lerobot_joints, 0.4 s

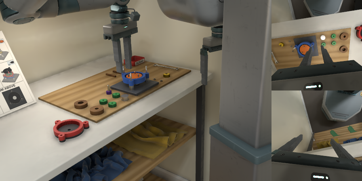R joints 6 38 -22 121 39 -107 36, 415 -316 32, 0 0 -100, 0 100 0, 128. L joints 66 21 -87 103 67 -89 104, 532 31 116, 0 -1 -100, -38 92 -1, 37. Torso joints 805. Base. Camera -481 467 486, 83 -39 -39, -45 -89 -7
{"right_j1.pos": 5.6, "right_j2.pos": 38.1, "right_j3.pos": -21.7, "right_j4.pos": 121.0, "right_j5.pos": 39.3, "right_j6.pos": -106.5, "right_j7.pos": 36.3, "right_grip.pos": 100, "left_j1.pos": 66.2, "left_j2.pos": 20.9, "left_j3.pos": -87.4, "left_j4.pos": 102.7, "left_j5.pos": 66.6, "left_j6.pos": -88.6, "left_j7.pos": 104.1, "left_grip.pos": 29, "t1.pos": 804.8, "forward.pos": 0.0, "left.pos": 0.0, "turn_left.pos": 0.0}

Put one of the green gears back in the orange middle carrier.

{"right_j1.pos": 5.6, "right_j2.pos": 38.1, "right_j3.pos": -21.6, "right_j4.pos": 121.0, "right_j5.pos": 39.4, "right_j6.pos": -106.6, "right_j7.pos": 36.3, "right_grip.pos": 100, "left_j1.pos": 61.0, "left_j2.pos": 31.6, "left_j3.pos": -91.3, "left_j4.pos": 113.8, "left_j5.pos": 60.4, "left_j6.pos": -85.1, "left_j7.pos": 105.8, "left_grip.pos": 29, "t1.pos": 803.8, "forward.pos": 0.0, "left.pos": 0.0, "turn_left.pos": 0.0}
